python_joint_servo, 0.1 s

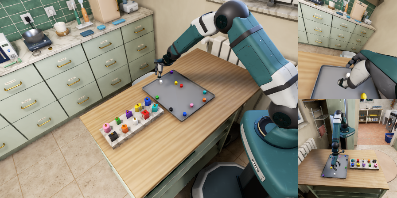R joints 53 46 91 6 29, 484 -529 866, 27 16 -95, 24 -97 -9, 27, tips 15 17 125, 15 76 125, 6 44 74. Torso joints 620. Base. Camera 438 335 1550, 9 -69 -72, -100 -4 -9
arm.servo_j([0.919, 0.806, 1.588, 0.107, 0.514])
arm.gripper.move(0.027)
arm.move_thumb(0.015, 0.017, 0.125)
arm.move_index(0.015, 0.076, 0.125)
arm.move_middle(0.006, 0.044, 0.074)
torso.move(0.620)
base.move(0.000, 0.000, 0.000)

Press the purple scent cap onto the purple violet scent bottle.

arm.servo_j([1.020, 0.859, 1.518, 0.110, 0.588])
arm.move_index(0.015, 0.075, 0.125)
